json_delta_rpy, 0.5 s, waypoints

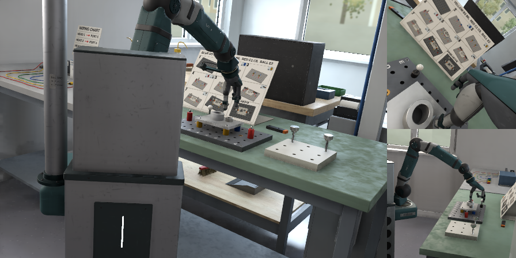R 463 -347 957, -4 -3 -100, 78 -62 -1, 49, tips 15 3 125, 15 90 126, 6 43 75. Base. Camera -976 -55 1272, 96 -10 -28, -8 -99 9

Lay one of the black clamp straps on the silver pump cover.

{"arm": {"position": {"x": 35.7, "y": -122.2, "z": -32.7}, "rotation": {"roll": -0.5, "pitch": -0.1, "yaw": -5.1}, "grip": 0.23, "thumb": {"thumb_x": -0.1, "thumb_y": 19.7, "thumb_z": 0.0}, "index": {"index_x": 0.0, "index_y": -15.4, "index_z": 0.1}, "middle": {"middle_x": -0.1, "middle_y": -0.5, "middle_z": 0.1}}, "base": {"forward": 0.3, "left": 0.0, "turn_left": 0.0}}
